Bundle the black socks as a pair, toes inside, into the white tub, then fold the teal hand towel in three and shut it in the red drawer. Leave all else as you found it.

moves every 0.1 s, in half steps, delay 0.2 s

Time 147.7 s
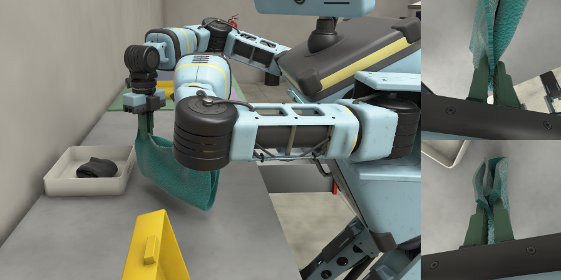C520 R458591505500600500565500576009e505526566 L500590469500600500564500576009e499547393

hold
hold
hold
hold
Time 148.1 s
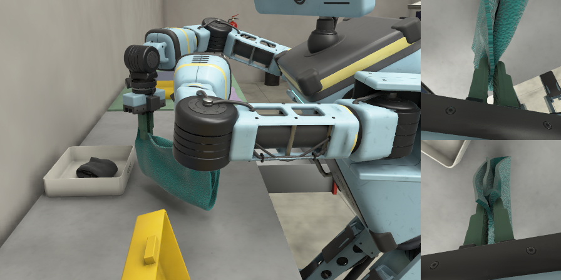C520 R458591505500600500565500576009e505526566 L500590469500600500564500577009e499548393

hold
hold
B499498496
B498494488
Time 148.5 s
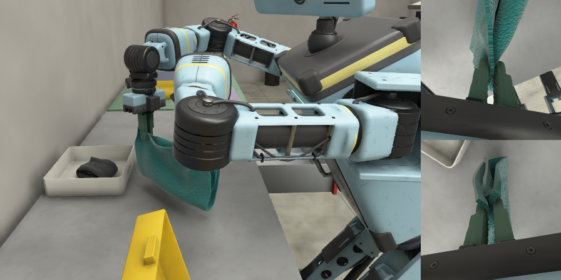C520 R458591505500600500565500576009e505526566 L500590469500600500564500577009e499548393

B497489478
R500500504499502502497 B495484468
R500500504499502502497 B493479460
R501500503500500500497 B492476453
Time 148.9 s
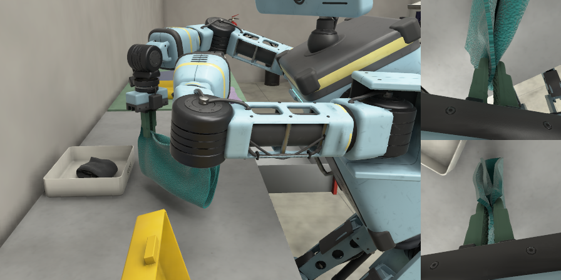C520 R460591514500600501568500573009e512526575 L500590476500600501568500573009e495548404

R502498501500500500497 B491473447
R500500500500500500497 B490470440
R500500500500500500497 B489468435
R502500501500502500497 B488466432
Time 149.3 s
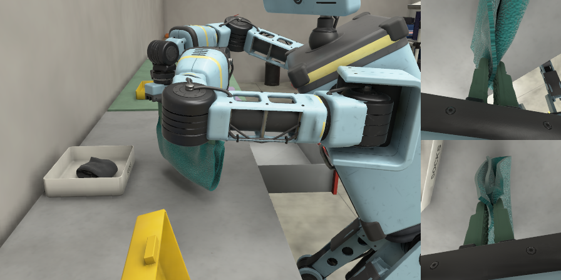C520 R471591546500600501579500562009e533526599 L505590502500600500578500562008e489548433

R503498499500502500497 B488465430
R501498498500500500497 B487464428
R500500500500500500497 B487464428
R502500501500500500497 B488465429
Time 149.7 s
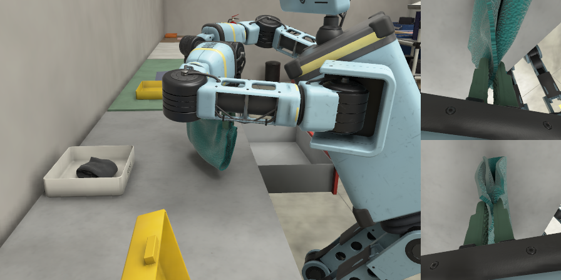C520 R494591585500600500590500544009e567526625 L519590536500600500590500544008e488547472

R501498498500500500497 B488466432
R499498497500502500497 B489468436
R501500498500502500497 B490471441
R500500500e501494498 B491474447
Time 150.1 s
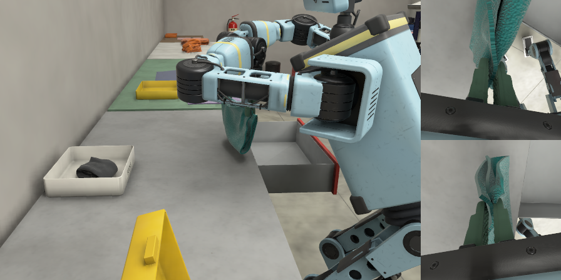C520 R526591620500600500597500524009e604526643 L539590566500600500597500524008e495547509

B492477454
B494480461
R498500499501500498500 B496485470
R498500499 B497490480
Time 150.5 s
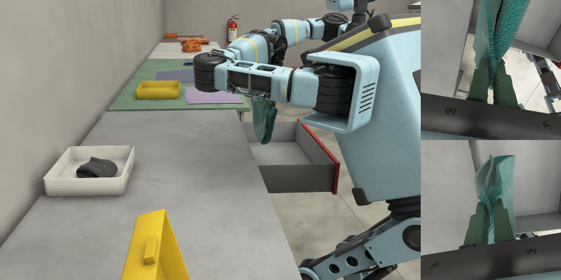C520 R553591640500600500600500508009e632526650 L558590585500600500600500509008e505547534

B498494489
hold
hold
L498500499500502500500
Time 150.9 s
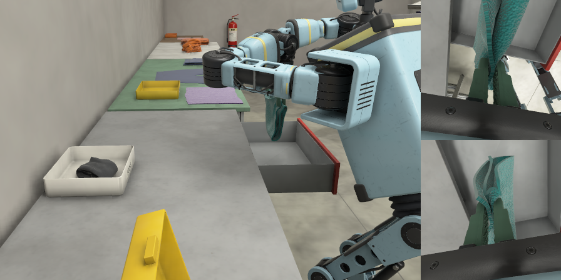C520 R563591646500600500600500503009e640526651 L565590591500600500600500504008e508547541

hold
hold
hold
hold
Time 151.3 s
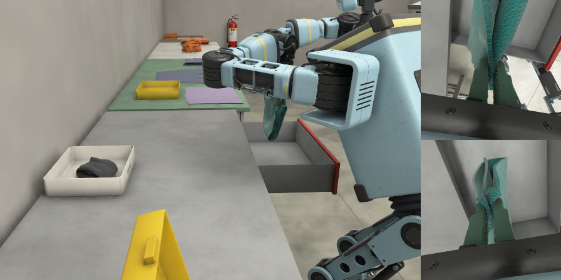C520 R563591646501600500600499503009e640526651 L565590590500600500600500503008e508547540

hold
R493516505 L493516505
R484534512 L486534513
R474558522 L474558522
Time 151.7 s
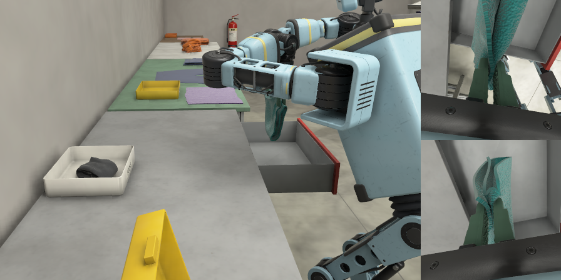C520 R563591646500600500600500503009e639526651 L565590591500600500600500503008e508548540

R466574531 L465574528
R460584533 L461584531
R460586533e453554485 L460586533
R461588531501500503500e457556482 L461588531
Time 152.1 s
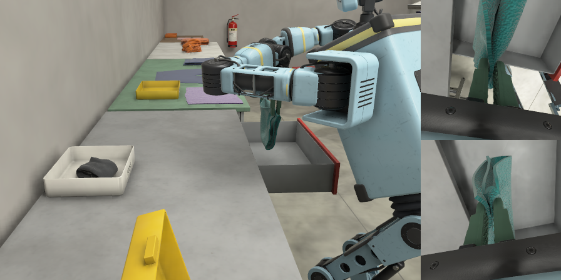C520 R557605651501600500600499503009e631537651 L559604596500600500600500503008e507557539

R462586529e459562479 L465588528501500503500
R471590522501500505500e469560482 L474590522500500504500
R485594514502500508500 L486592513500500507500
R502588508500500512500 L503588506502500513500
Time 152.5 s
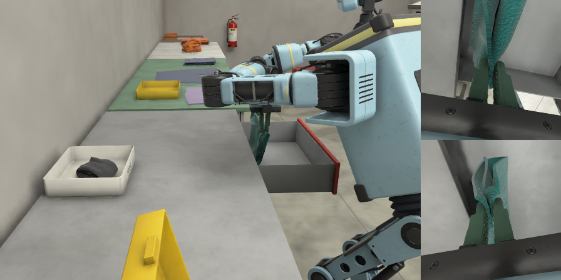C520 R549625657500600499600500503009e622550646 L551624602499600499600501504008e508567539

R519580504500500516500 L520580502501500514500
R536570505500502521500 L537568503501502519500
R548560505500502523497e575514543 L549558503500502523500
R554552503499500525497e578508540 L556552502499500525500
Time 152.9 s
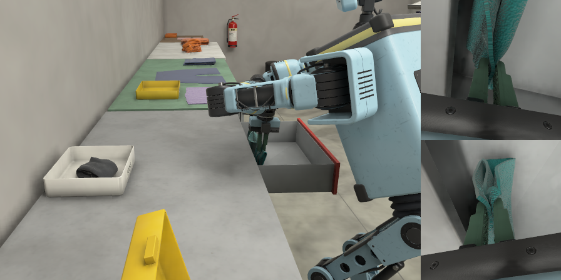C520 R550643659490600500599510504009e629560650 L552643603490600499599510504008e514575544

R556550502499500525497 L557550501499500525500
R558546503500500523497 L557544501499500522500
R556540502500500521497 L557540501500500521500
R554532503500500516497 L555532501500500516500
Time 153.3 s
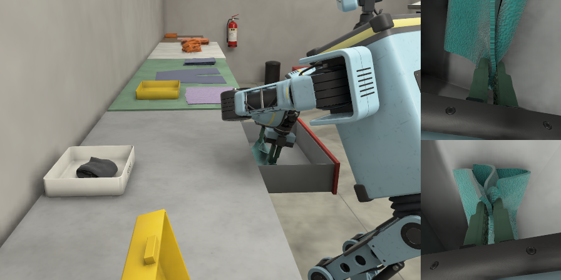C520 R562655659472596500596528503009e646562658 L564654604472596499596528503008e527581555

R547526502500500512497 L550524501500500512500
R537518500499500509497 L537516500499500509500
R525512501499500506497 L523512500499500506500
R513506501499500502497 L512504500
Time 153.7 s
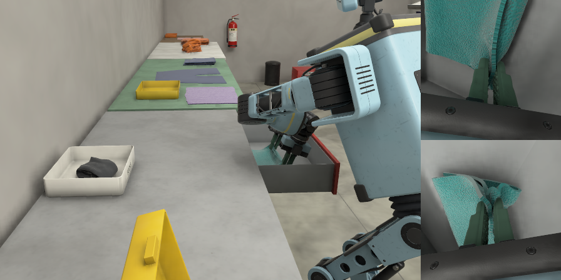C520 R573661659462592499592538503009e658565661 L576661604462593499592538503008e539585562

R502502501500500500497
R497500501500500500497 L500500500
R500500500499500502497
R500500500499500502497
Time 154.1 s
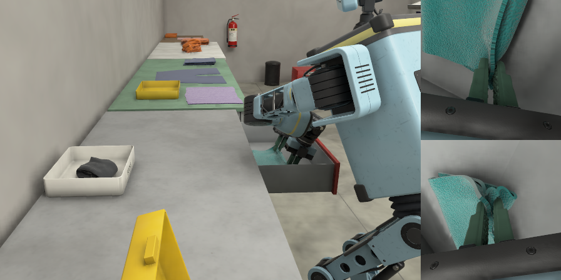C520 R576663660460592499592540503009e660565661 L578662604460592499592540503008e541586562

R500500500500500500497
hold
hold
hold
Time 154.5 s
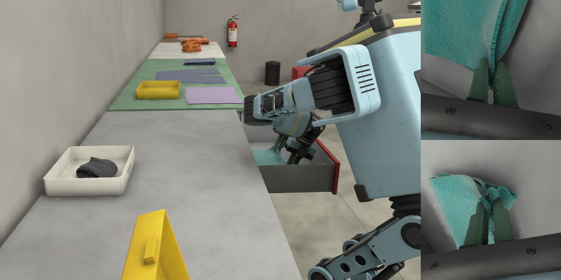C520 R576663659460592498592540503009e660565661 L578662604461592499592539503008e541586562

R499500502502500501497
R497500501
R498500499499500502497
R500500500499500502497
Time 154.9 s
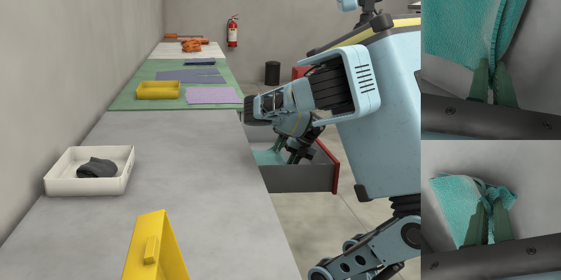C520 R576663659460592499592540504009e660565661 L578662604461592499592539503008e541586562

R502500501500500500497
hold
R500500500500500500536 L500500500500500500536
hold
hold
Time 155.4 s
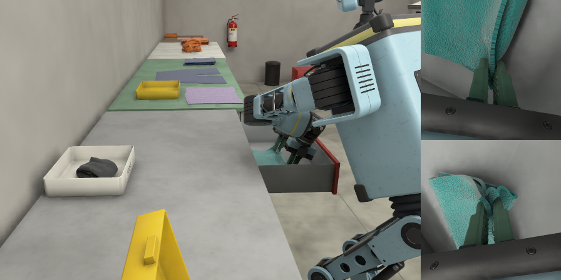C520 R576663659460592499592540503009e660566661 L578662604461592499592539503008e541586562

hold
hold
hold
R504496500 L504496500
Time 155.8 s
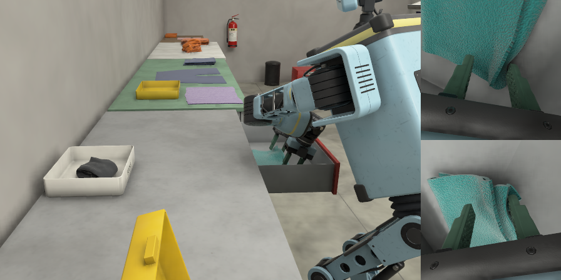C520 R576663660460592499592540503045e660566661 L578662604461592499592539503044e541586562

R515488502 L516490500
R525470501e524474507 L527472502
R531448499 L531448502
R523424500 L525424501
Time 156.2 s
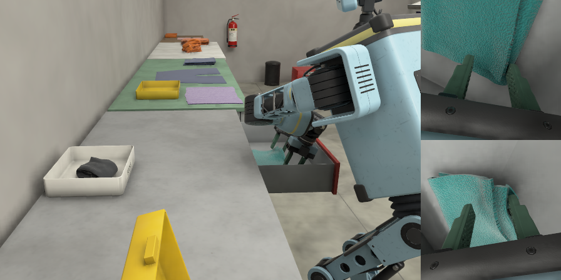C520 R579660660460592499592540503045e663563662 L581659604461592499592539503044e543585564

R514410499 L517410498
R505404499e531446502 L505404499e487428518
R504406498e525448501 L496404495500498500500e483402518
R506424497e524462498 L484416484501494494500e466402503
